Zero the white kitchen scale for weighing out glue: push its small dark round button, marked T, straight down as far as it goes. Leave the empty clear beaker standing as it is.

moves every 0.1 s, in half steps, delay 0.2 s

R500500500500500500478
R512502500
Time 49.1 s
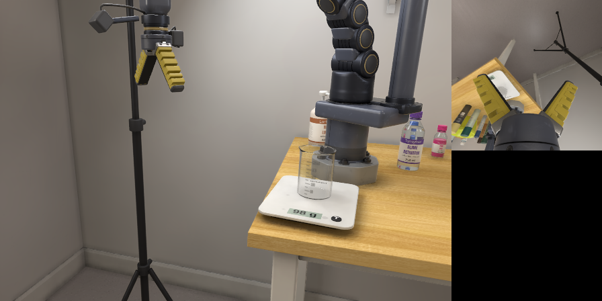C516 R472516401499600500439500579088e508440423

R529506496500502500461
R551512493500506500500
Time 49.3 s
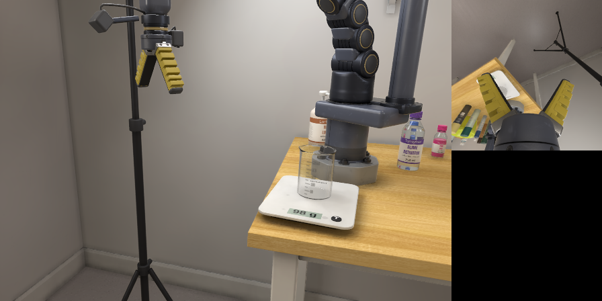C516 R473516401499600500439500579069e508440423

R570516489500508500469
R586522489500508500500
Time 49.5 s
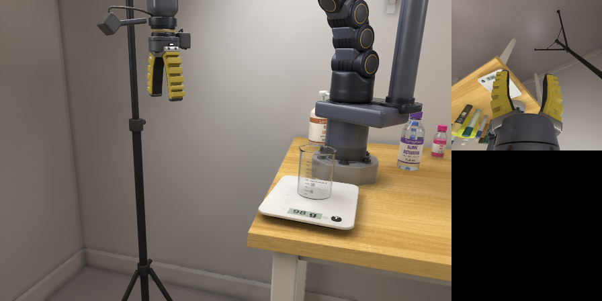C516 R478517401499600499441500581046e512439423

R595524486500508500468
R601526485500506498500
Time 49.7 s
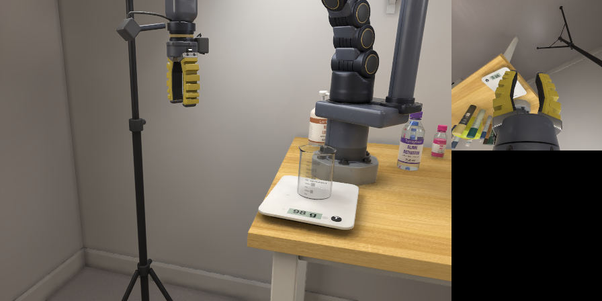C516 R485519400499600500443500582026e515438422

R601528485500506500500
R599532487500508500500
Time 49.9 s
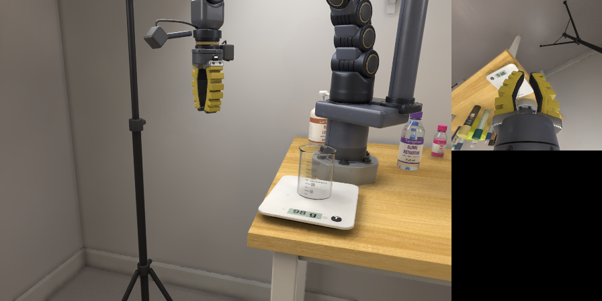C516 R498522398500600500445500584000e525437418

R599536487502508498500
R597536485500508500500
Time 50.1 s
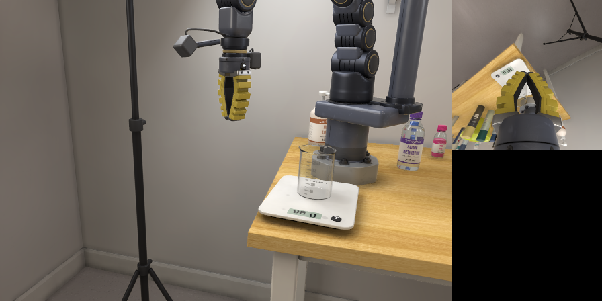C516 R509526396499600500448500585000e532437415

R597538487500508500500
R596544489500508498500
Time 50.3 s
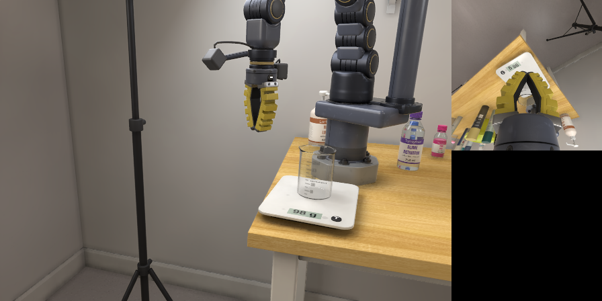C516 R520530394499600500450500587000e539438412

R593548486500506500500
R586554489500506500500
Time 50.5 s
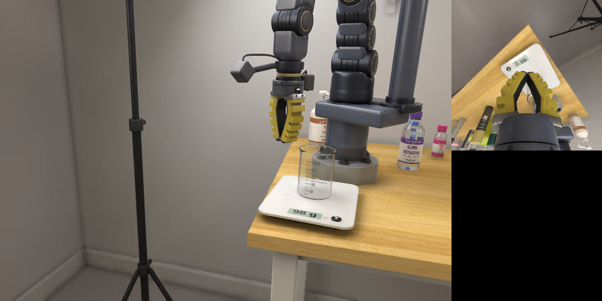C516 R531535393499600500453500588000e546441408

R572558487498508500500
R554558491500508498500
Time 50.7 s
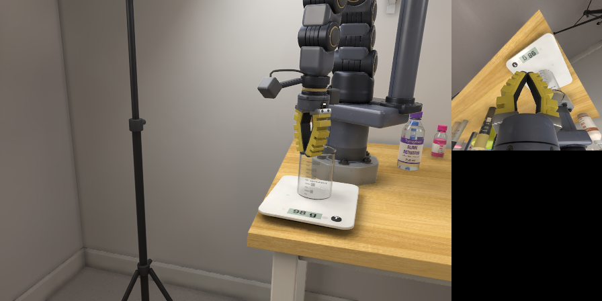C516 R538539392499600500454499589000e549443406

R537552497500508498500
R518540498500506500500
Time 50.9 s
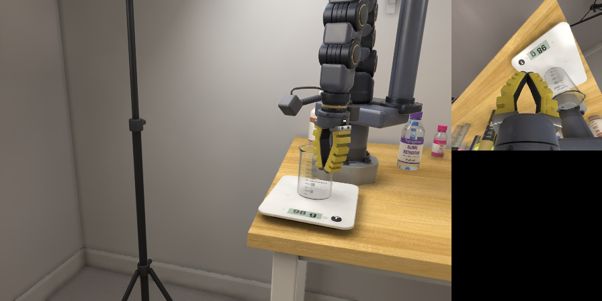C516 R546546391500600500457500590000e554447402

R508528501500504500500
R502514498
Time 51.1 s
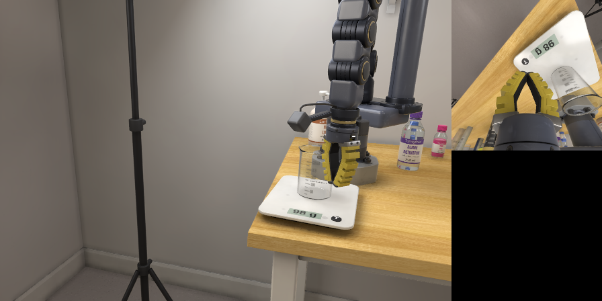C516 R549552391500600500460500592000e555454397

R500504498500502500500
hold
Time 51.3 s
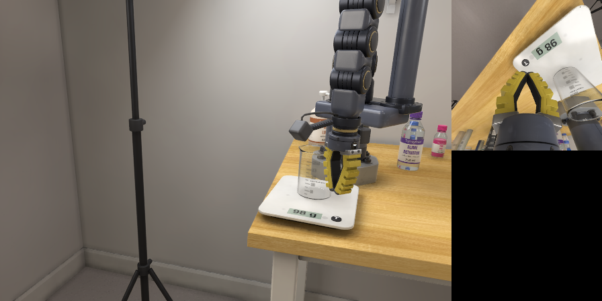C516 R550554391500600500461500592000e555456396

hold
R504514499
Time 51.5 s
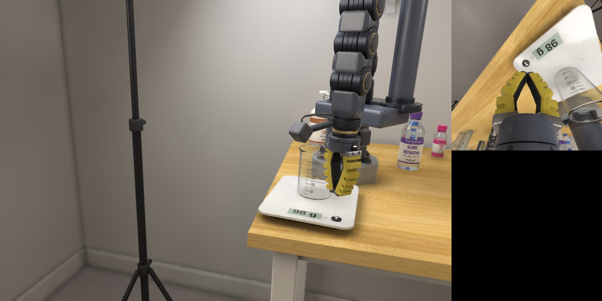C516 R550554390500600500462500592000e555456396

R506530497
R506540499
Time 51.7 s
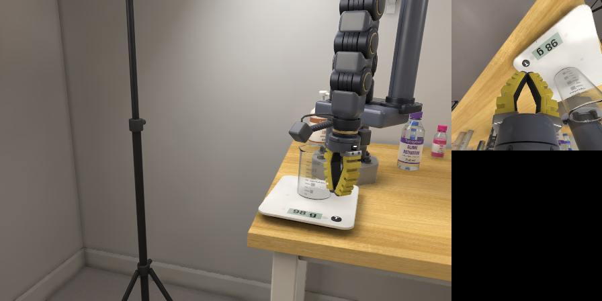C516 R550555390500600500462500592000e555457396

R504542501
R500536500
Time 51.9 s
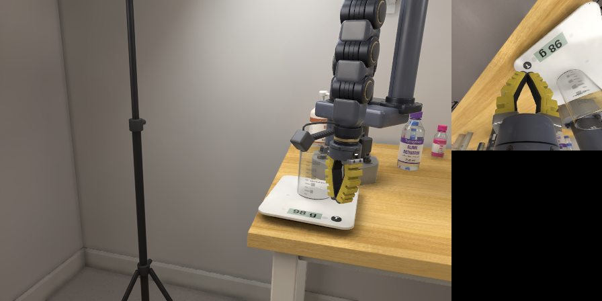C516 R551560390500600500462500592000e554461393

R500528500
R502524502
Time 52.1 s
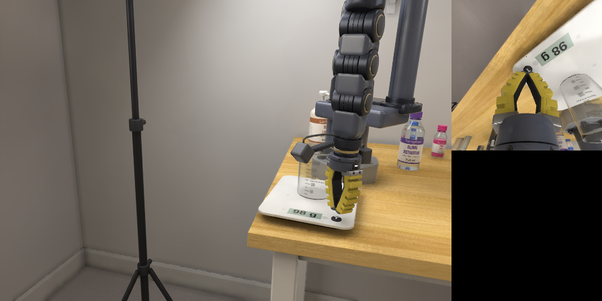C516 R551564390500600500462500592000e553465392

R502518500
R500512500
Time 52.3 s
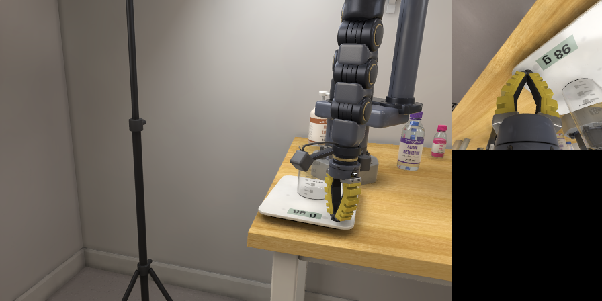C516 R551566390500600500462500592000e552467391

hold
hold
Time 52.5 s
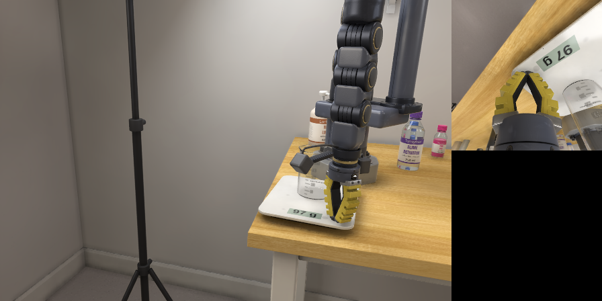C516 R551566390500600500462500592000e552467391

R500486500
R500458500500500500510
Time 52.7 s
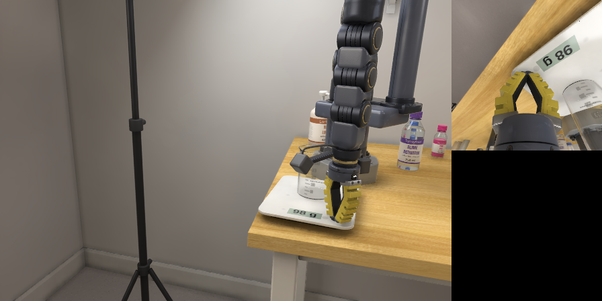C516 R551566390500600500462500592000e552467391

R500430498500500500513
R501414496500500500540
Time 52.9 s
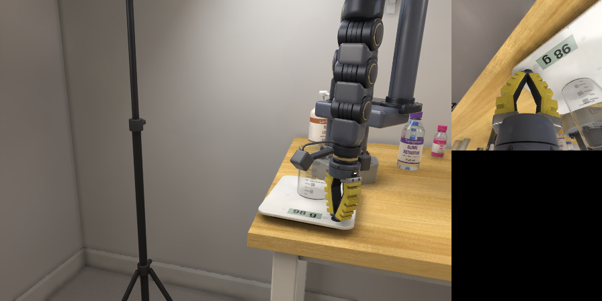C516 R551562390500600500462500592000e553463393

R499408490
R500414486500500500540
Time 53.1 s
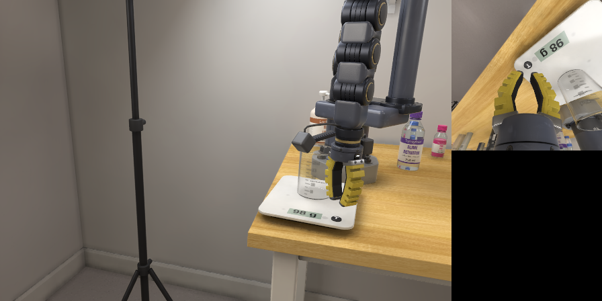C516 R551555390500600500462500592015e555459394

R502428488500500498540
R501444492500500498540
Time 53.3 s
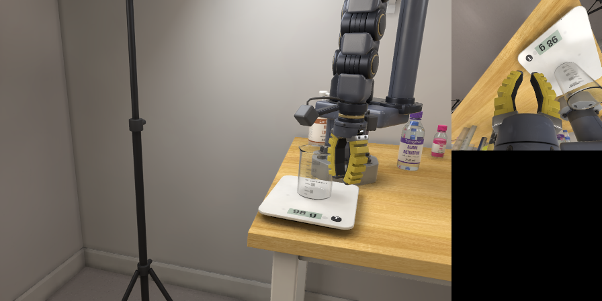C516 R551543388499600500462500592017e561446400

R499460492500500500540
R501472494500500500531
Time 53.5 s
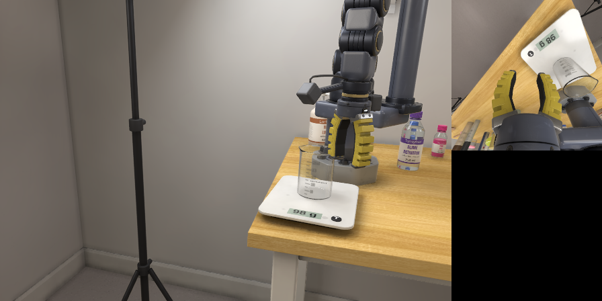C516 R551536387500600500462500592057e563442403

hold
R500496498
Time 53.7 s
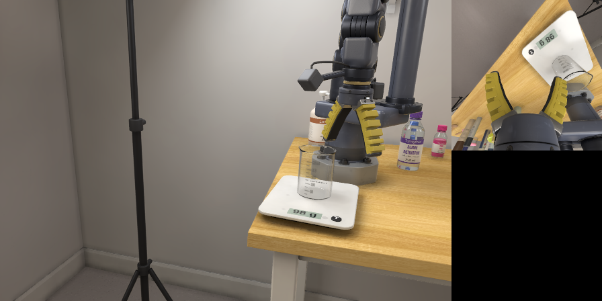C516 R551533386500600500462500592087e564439404

hold
hold
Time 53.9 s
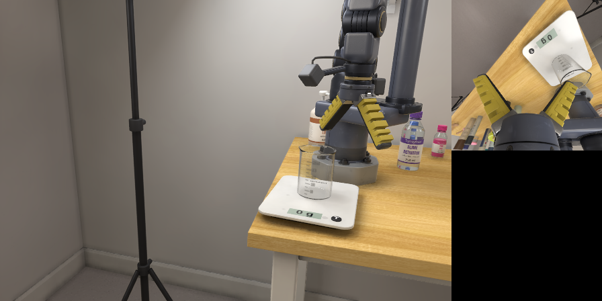C516 R551533386500600500462500592088e564439405

hold
hold
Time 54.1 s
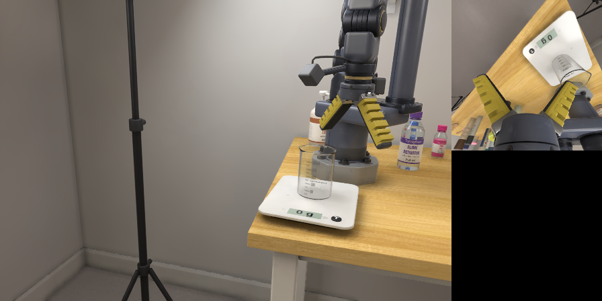C516 R551533386500600500462500592088e565439405

hold
hold
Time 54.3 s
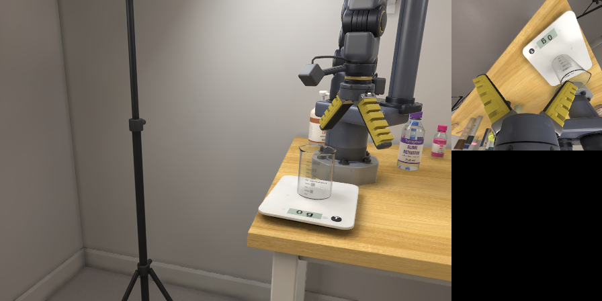C516 R551533386500600500462500592088e564439404

hold
hold
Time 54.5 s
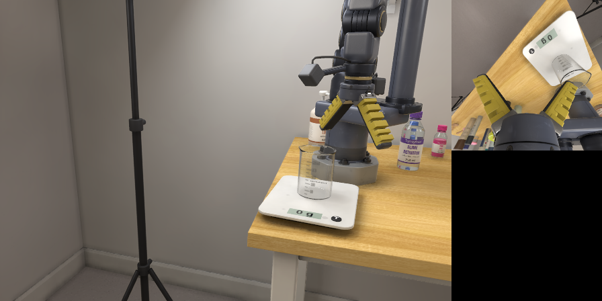C516 R551533386500600500462500592088e565439404

hold
hold
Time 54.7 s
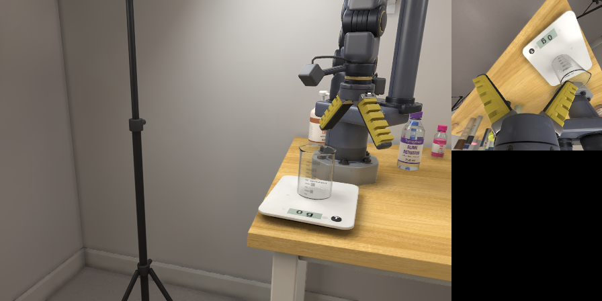C516 R551533386500600500462500592088e565439404

done
